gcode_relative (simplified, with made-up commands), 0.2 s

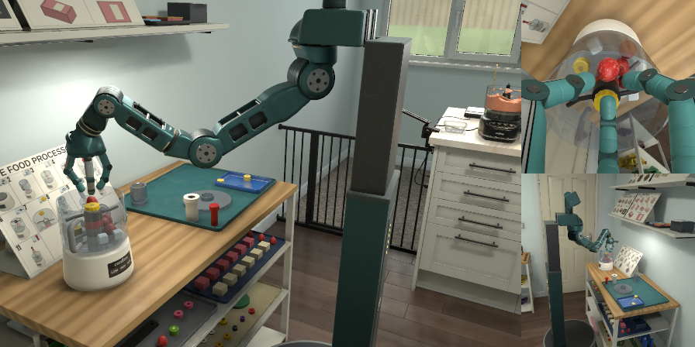R 560 337 237, 0 0 -100, -96 -27 0, 27, tips 0 -25 152, 22 13 151, -13 7 151. Base. Camera -258 1192 699, 35 -87 -35, -93 -38 2

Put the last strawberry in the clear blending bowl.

G91 G1 X7.8 Y-25.1 Z18.4 A0.2 B-0.1 C-5.0 S38.9
M100 (thumb) 0.0 -3.0 0.4
M100 (index) 2.4 2.0 0.3
M100 (middle) -8.5 4.6 0.3
